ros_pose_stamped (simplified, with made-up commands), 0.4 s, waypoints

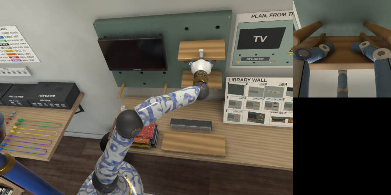R 638 -381 533, 100 1 -2, 0 87 50, 27, tips 0 -26 148, 24 15 148, -8 6 139. Base. Camera -218 -404 1186, 63 27 -73, 20 -96 -18
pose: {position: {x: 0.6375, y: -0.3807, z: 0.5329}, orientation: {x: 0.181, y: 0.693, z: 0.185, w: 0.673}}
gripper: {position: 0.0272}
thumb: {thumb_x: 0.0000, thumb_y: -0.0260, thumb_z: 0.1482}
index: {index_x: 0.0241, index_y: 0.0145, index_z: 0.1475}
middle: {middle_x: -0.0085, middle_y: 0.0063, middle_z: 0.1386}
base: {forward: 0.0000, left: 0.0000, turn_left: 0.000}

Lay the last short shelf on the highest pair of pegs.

pose: {position: {x: 0.6519, y: -0.3814, z: 0.5162}, orientation: {x: 0.187, y: 0.706, z: 0.184, w: 0.658}}
gripper: {position: 0.0124}
thumb: {thumb_x: 0.0000, thumb_y: -0.0214, thumb_z: 0.1474}
index: {index_x: 0.0143, index_y: 0.0208, index_z: 0.1455}
middle: {middle_x: 0.0033, middle_y: -0.0024, middle_z: 0.1296}
base: {forward: 0.0003, left: 0.0001, turn_left: 0.000}
